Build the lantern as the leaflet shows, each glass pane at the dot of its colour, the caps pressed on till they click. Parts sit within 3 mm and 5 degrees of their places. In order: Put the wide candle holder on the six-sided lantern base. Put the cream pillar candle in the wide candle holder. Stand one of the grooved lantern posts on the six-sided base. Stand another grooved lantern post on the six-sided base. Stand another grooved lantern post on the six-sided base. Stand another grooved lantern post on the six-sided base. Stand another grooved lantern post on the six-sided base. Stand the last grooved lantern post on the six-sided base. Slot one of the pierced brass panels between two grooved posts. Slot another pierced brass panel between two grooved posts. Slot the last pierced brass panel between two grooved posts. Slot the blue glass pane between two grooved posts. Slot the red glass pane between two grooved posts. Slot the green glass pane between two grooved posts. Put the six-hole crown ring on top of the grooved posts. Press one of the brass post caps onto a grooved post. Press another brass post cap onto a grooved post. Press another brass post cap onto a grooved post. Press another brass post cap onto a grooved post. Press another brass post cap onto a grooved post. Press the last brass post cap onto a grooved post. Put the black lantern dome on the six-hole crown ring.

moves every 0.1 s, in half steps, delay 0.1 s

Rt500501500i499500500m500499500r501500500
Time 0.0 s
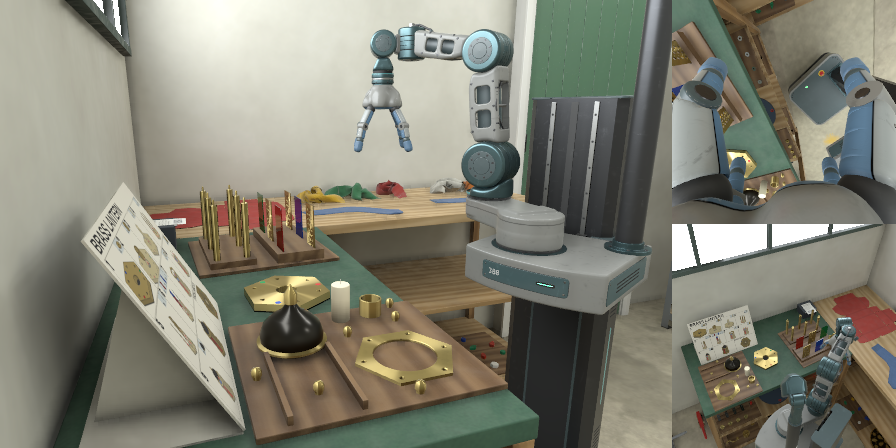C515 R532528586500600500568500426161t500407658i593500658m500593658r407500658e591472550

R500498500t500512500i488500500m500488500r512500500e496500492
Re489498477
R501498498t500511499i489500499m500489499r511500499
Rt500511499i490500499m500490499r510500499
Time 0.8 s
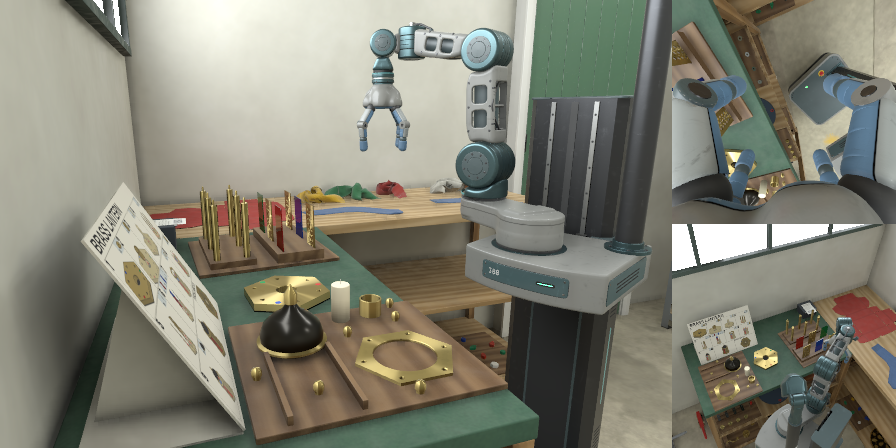C515 R532528585500600500568500426119t500432657i570500658m500570658r430500658e590472547

Rt500512500i488500500m500488500r512500500
Rt500512500i488500500m500488500r512500500
Rt500512500i488500500m500488500r512500500 B497500503
Rt500512500i488500500m500488500r512500500 B487500513
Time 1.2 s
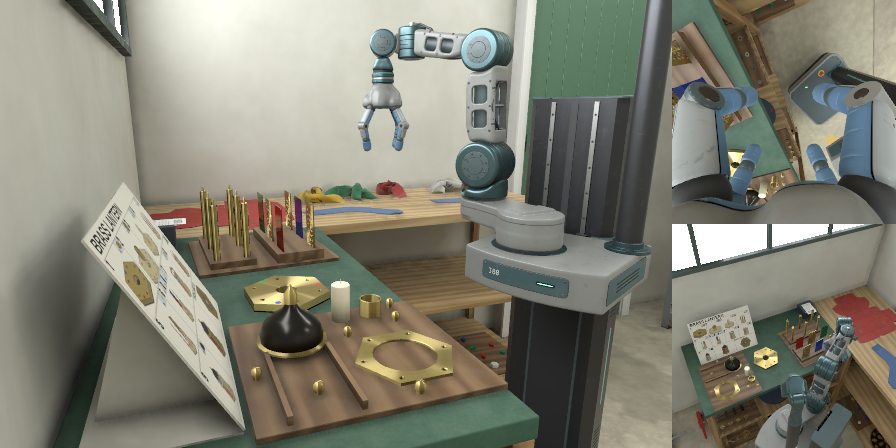C515 R532528585500600500568500426089t500448657i556500658m500556658r444500658e590472547

Rt500512500i488500500m500488500r512500500 B473499527
R503500503t500510500i488500500m500488500r512500500 B460499539
Rt500505500i489500500m500489500r511500500 B450498548
R500500500t500503500i494500500m500494500r506500500 B444497555
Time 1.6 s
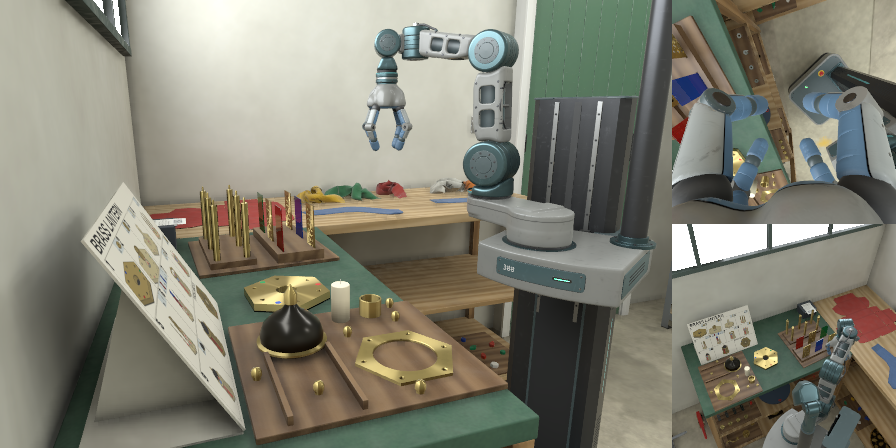C515 R536528587500600500574500433061t500462657i542500658m500542658r458500658e595472553

Rt500502499i497500499m500497499r503500499 B441497558
Rt500507498i492500497m500492497r508500497 B442497555
Rt500500501i499500500m500499500r501500500 B446497552
Rt500498501i500500501m500500501r500500501 B454498544
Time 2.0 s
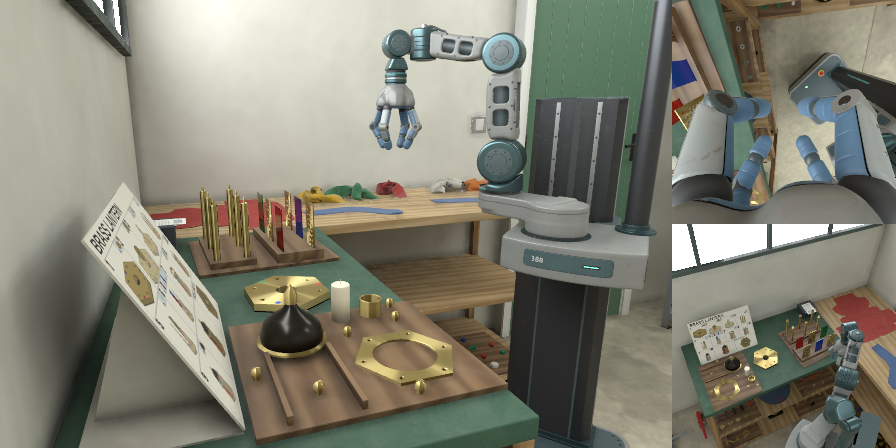C515 R543528591500600500586500448048t500467656i534500656m500534656r466500656e609472570

Rt500497501 B465499532
B478499520
B491500507
R499500497 B499500494
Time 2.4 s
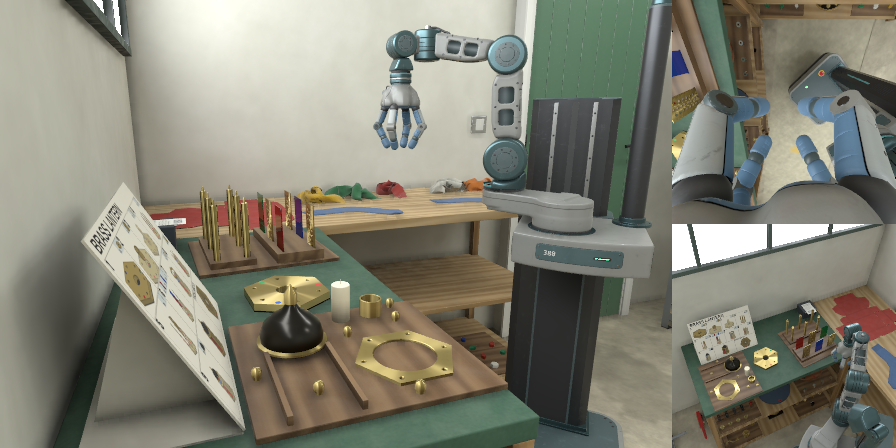C515 R545528593500600500589500455053t500464658i536500658m500536658r464500658e612472576

B501500484
B500500474
R501500504 B500500463
B500500454
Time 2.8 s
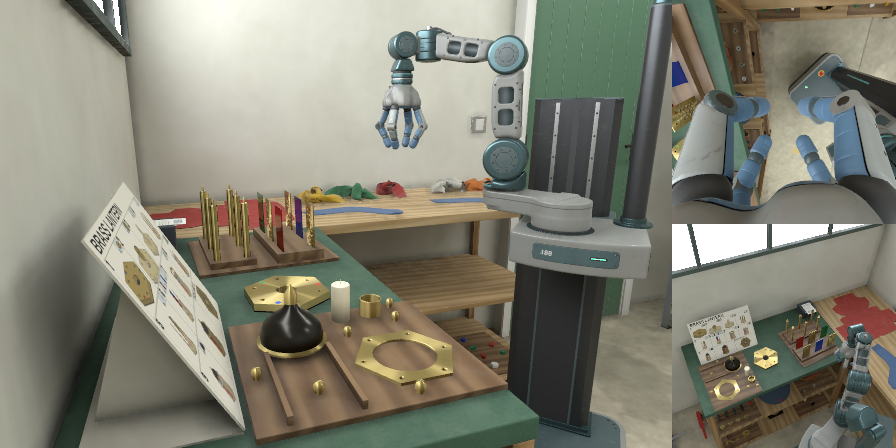C515 R547528599500600500586500449053t500464658i536500658m500536658r464500658e613472578

B501500446
R502500501 B501500439
B500500433
B500500428
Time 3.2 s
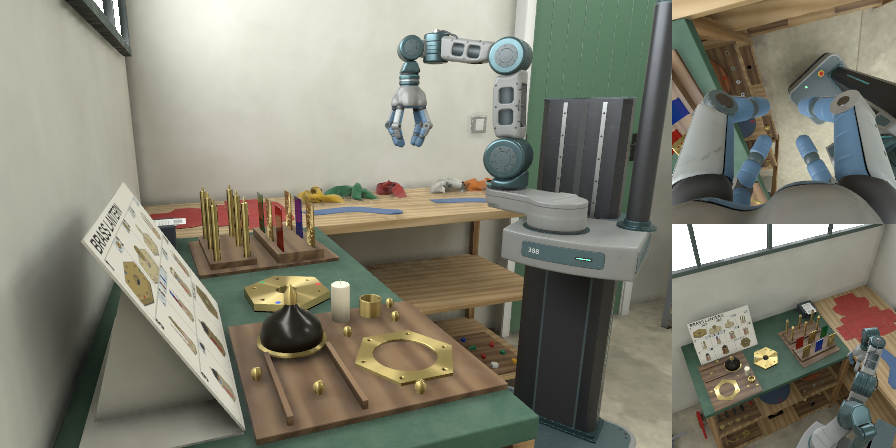C515 R556528616500600500576500435053t500464658i536500658m500536658r464500658e617472584

B500500424
B500500422
B500500421
B500500421
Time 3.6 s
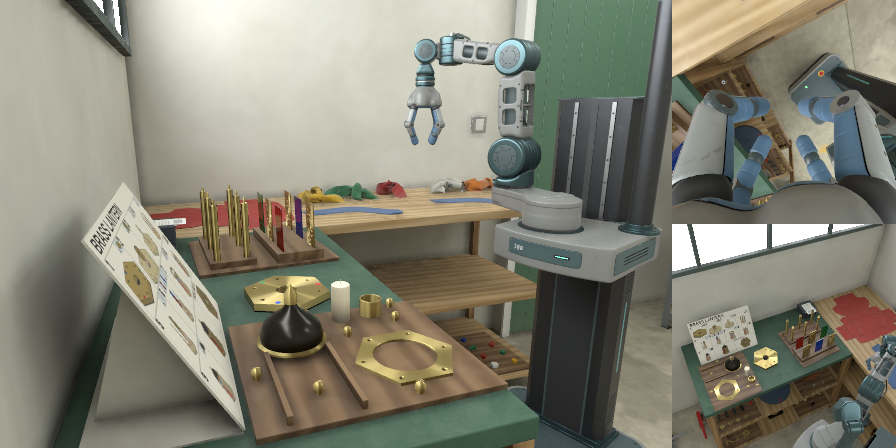C515 R572528636500600500559500419053t500464658i536500658m500536658r464500658e624472590

B500500423
B500500426
B500500430
B500500436
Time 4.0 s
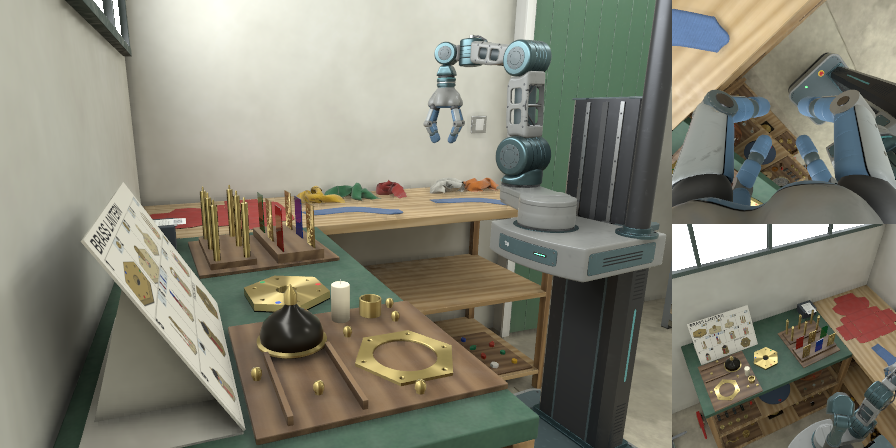C515 R592528652500600500539500408053t500464658i536500658m500536658r464500658e632472596

B500500444
B500500452
B500500461
B500500471
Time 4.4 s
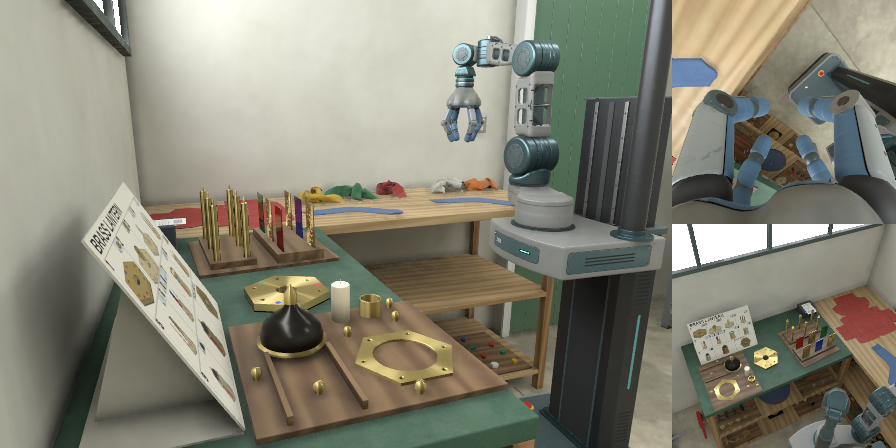C515 R608528660500600500523500403053t500464658i536500658m500536658r464500658e639472598

R498498499 B500500481
B501500491
B505500499
R498500499 B515500504
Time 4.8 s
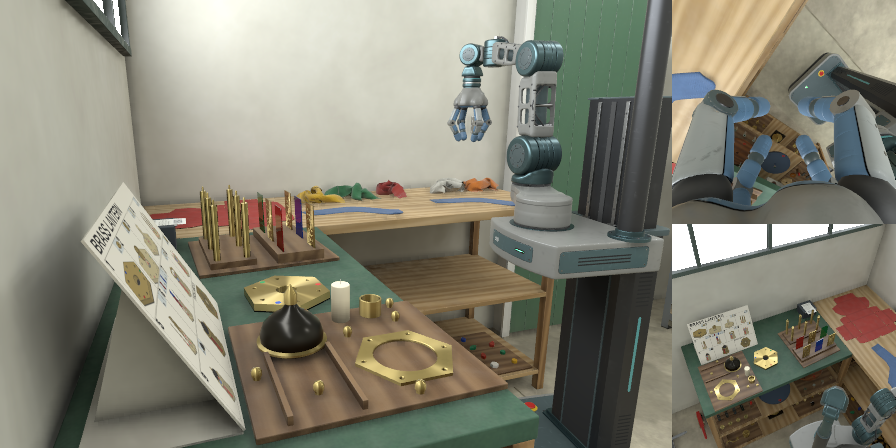C515 R613528662500600500518500402053t500464658i536500658m500536658r464500658e641472598

B527500508
B539500512
R496498499 B549501515
B557501517
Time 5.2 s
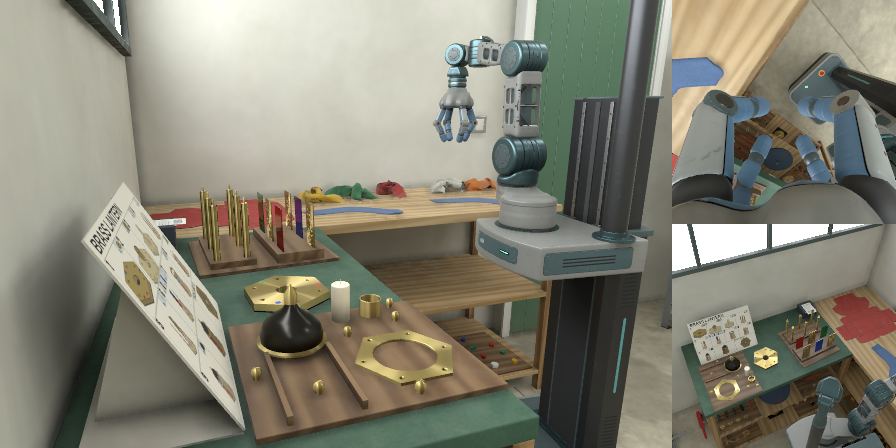C515 R597528658500600500521500402053t500464658i536500658m500536658r464500658e630472596

B561501517
B561501516
B559501516
B554501514
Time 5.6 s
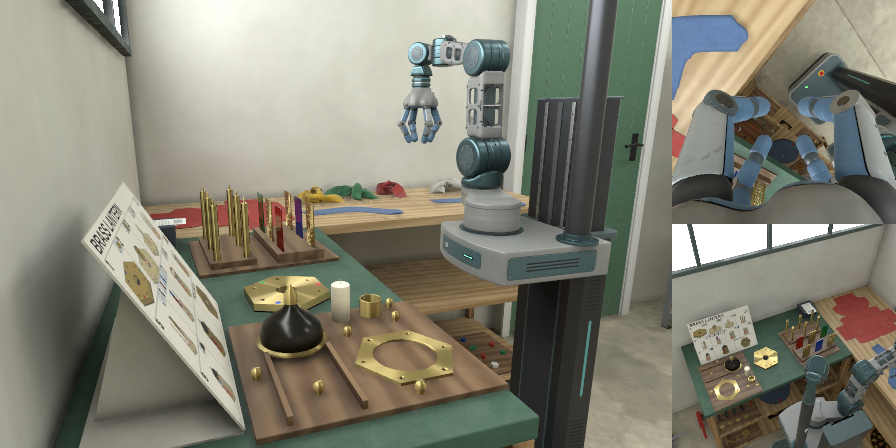C515 R562528649500600500527500404053t500464658i536500658m500536658r464500658e596472588

B546500512
B536500508
B524500506
hold
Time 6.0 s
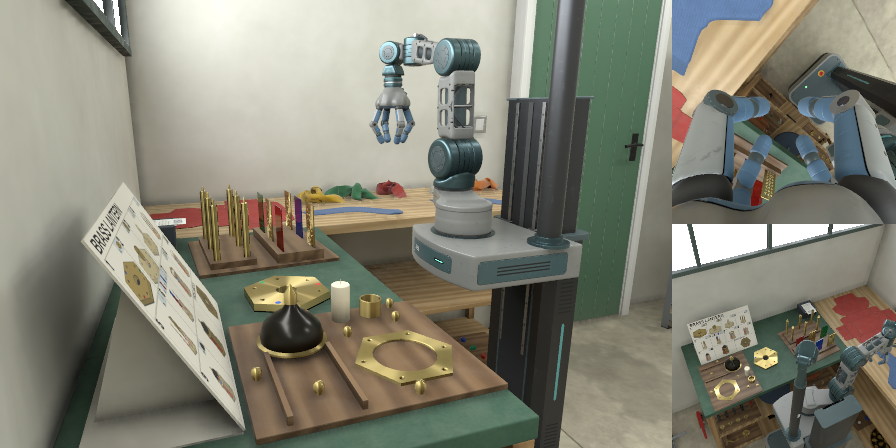C515 R543528643500600500529500404053t500464658i536500658m500536658r464500658e579472583

hold
hold
hold
hold
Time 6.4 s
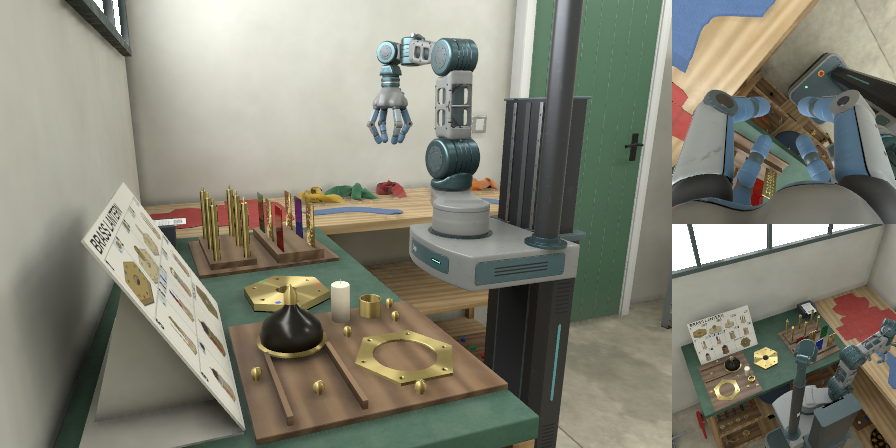C515 R543528643500600500529500404053t500464658i536500658m500536658r464500658e579472583

hold
hold
R494500498
R486502493
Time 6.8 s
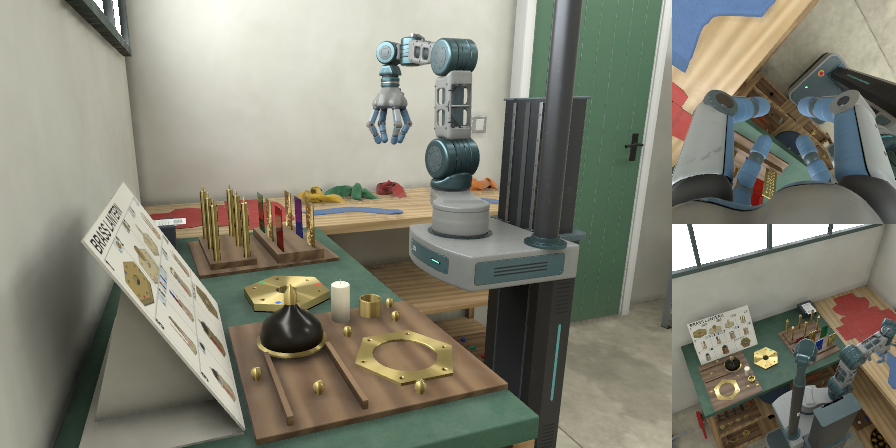C515 R543528643500600500529500404053t500464658i536500658m500536658r464500658e579472583

R471504486498502499500
R453506477498504499500
R435508467498504499500
R424508457498506499500
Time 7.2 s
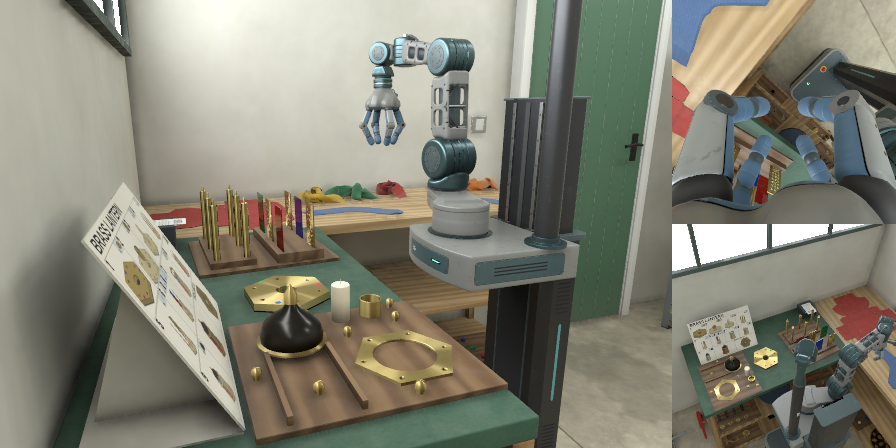C515 R534529638500600499527499404053t500464658i536500658m500536658r464500658e575472583

R413510445497508497500
R403514431497508497500
R399518414497508497500e453500477
R397518399497510497500e449500470
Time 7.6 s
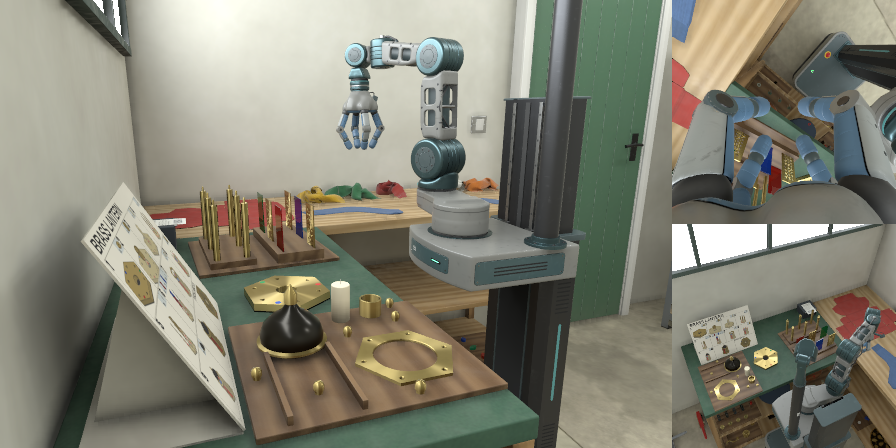C515 R517531626502600497522497403053t500464658i536500658m500536658r464500658e569472581

R398520384498510495500e450500468
R402520373500512494500e452500467
R413524360501512492500e454502463
R424524347503512492500e456500457
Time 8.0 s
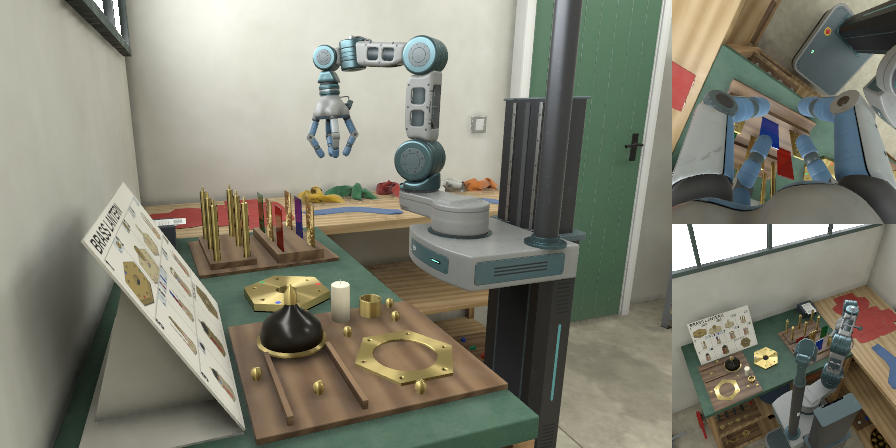C515 R496535601506600496513495401053t500464658i536500658m500536658r464500658e558472575

R439524339505512493500e459500452
R458524335507512492500e463500449
R471524333509512493500
R482526331510514495500
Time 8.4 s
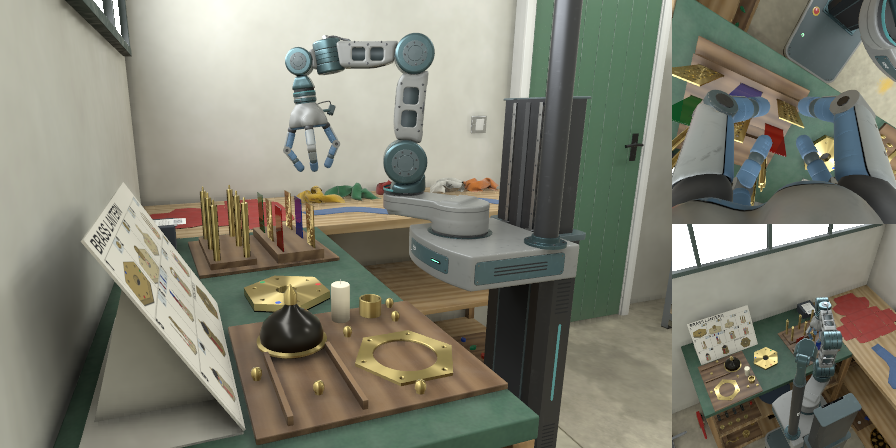C515 R484541562512599501503500400053t500464658i536500658m500536658r464500658e547472563

R493532324511514499500
R503540315511512504500
R510546311511512510500e467500438
R521550317506512513500e468500440
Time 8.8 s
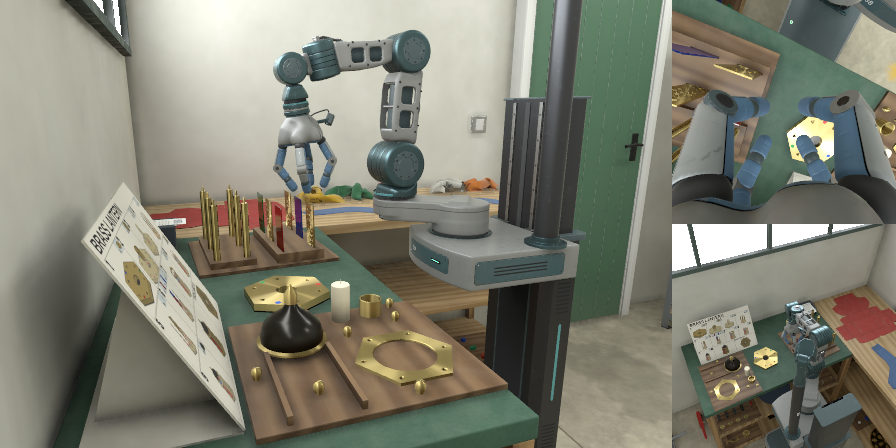C515 R484549523510599509492510401053t500464658i536500658m500536658r464500658e540472550

R534550328500510513500e472500441
R547550341495510513500e477500443
R559546355494508511500e485500446
R567542373491508507500e490500448
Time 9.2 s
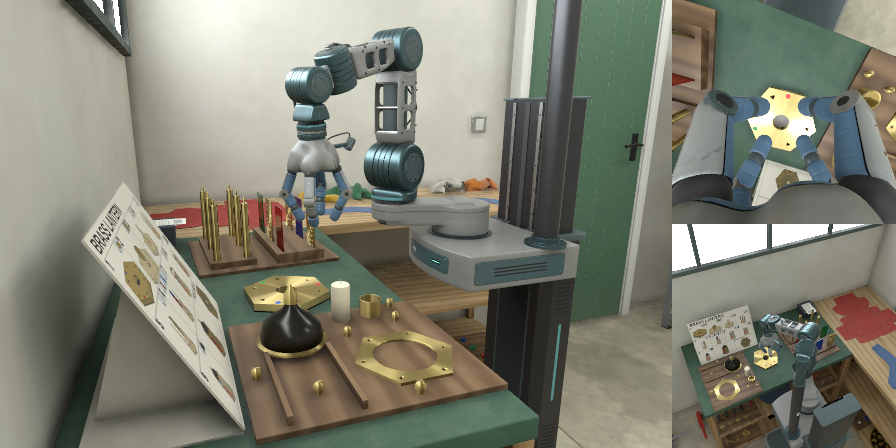C515 R491559493503600509485510402053t500464658i536500658m500536658r464500658e535472540

R570538389490508505500e495500454
R570534408489508502500e497500459
R567530424489506501500e500500464
R559524440492504499500e502500471
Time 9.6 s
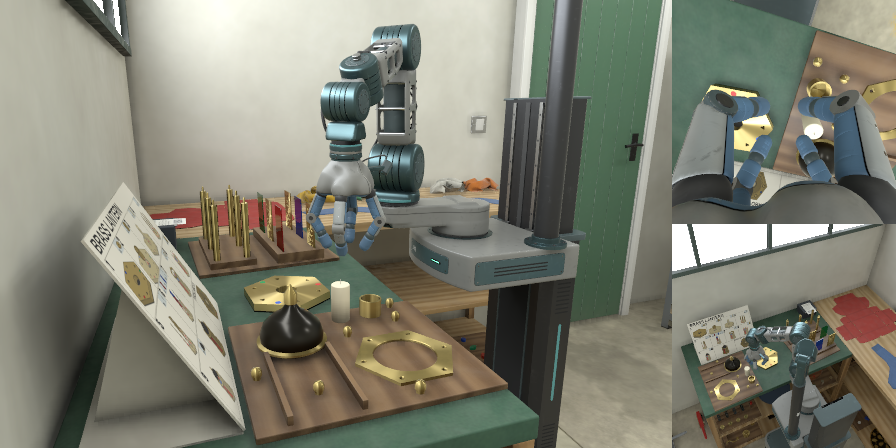C515 R506566470499600504478504402053t500464658i536500658m500536658r464500658e534472528

R549518456494502498500
R536512470494502498500
R522508484496502499500
R509502493
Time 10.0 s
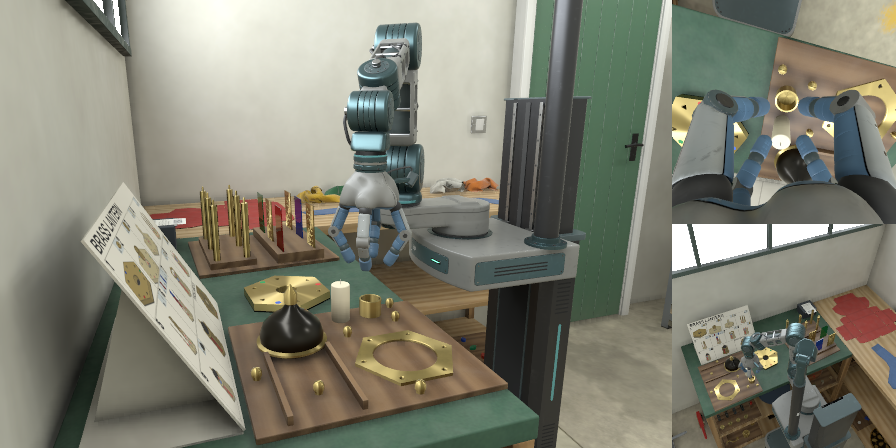C515 R516570461500600500476500403053t500464658i536500658m500536658r464500658e534472522

R503500499
hold
hold
R497508501
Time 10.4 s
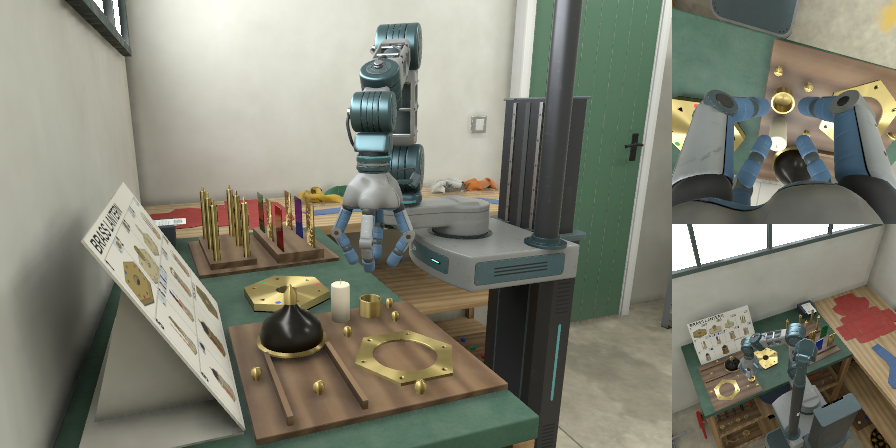C515 R516570461500600500476500403053t500464658i536500658m500536658r464500658e534472522

R498520499
R500534500
R500542500498500499500
R498538499
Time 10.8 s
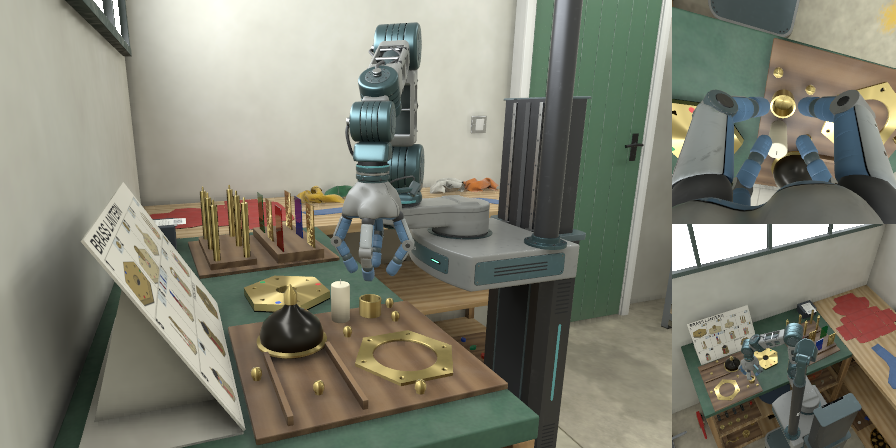C515 R516576461500600500476500403053t500464658i536500658m500536658r464500658e534472520

R497526501
R500512500
hold
hold
